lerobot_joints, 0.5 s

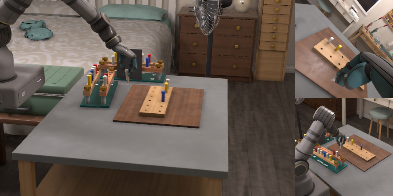R joints 12 37 49 109 -87 44 98, 506 194 107, 1 0 -100, 99 -10 1, 2, tips 13 29 104, 18 41 105, 3 46 105. Torso joints 515. Base. Camera 834 -1588 662, -13 93 -34, 99 15 2
{"j1.pos": 11.9, "j2.pos": 37.3, "j3.pos": 49.3, "j4.pos": 109.1, "j5.pos": -87.3, "j6.pos": 43.6, "j7.pos": 97.8, "grip.pos": 3, "thumb_x.pos": 12.8, "thumb_y.pos": 28.7, "thumb_z.pos": 104.2, "index_x.pos": 17.5, "index_y.pos": 40.5, "index_z.pos": 104.9, "middle_x.pos": 3.4, "middle_y.pos": 46.3, "middle_z.pos": 105.4, "t1.pos": 514.8, "forward.pos": 0.0, "left.pos": 0.0, "turn_left.pos": 0.0}

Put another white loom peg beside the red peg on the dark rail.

{"j1.pos": 13.9, "j2.pos": 25.0, "j3.pos": 56.4, "j4.pos": 124.5, "j5.pos": -83.6, "j6.pos": 43.8, "j7.pos": 107.6, "grip.pos": 0, "thumb_x.pos": 14.9, "thumb_y.pos": 40.0, "thumb_z.pos": 100.4, "index_x.pos": 17.2, "index_y.pos": 38.5, "index_z.pos": 103.8, "middle_x.pos": 3.7, "middle_y.pos": 41.6, "middle_z.pos": 103.3, "t1.pos": 514.4, "forward.pos": -0.1, "left.pos": 0.0, "turn_left.pos": 0.0}
